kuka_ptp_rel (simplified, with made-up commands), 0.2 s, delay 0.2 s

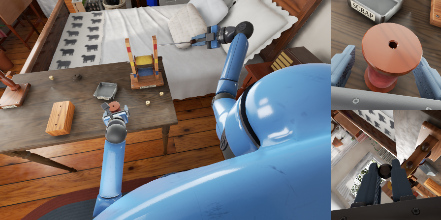R joints 48 43 84 63 -99 -112, 615 -517 241, 75 48 -45, -60 23 -77, 20. L joints -34 2 114 -23 -63 -155, 555 -14 47, 83 -14 -53, -17 -99 0, 90. Torso joints 552. Base. Camera 90 -35 668, 47 -27 -84, -50 -86 0

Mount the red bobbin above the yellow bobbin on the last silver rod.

R: GRIP(0.5)
L: PTP_REL {A1 0.00, A2 0.01, A3 -0.06, A4 -0.01, A5 0.05, A6 0.03}
L: GRIP(51.5)
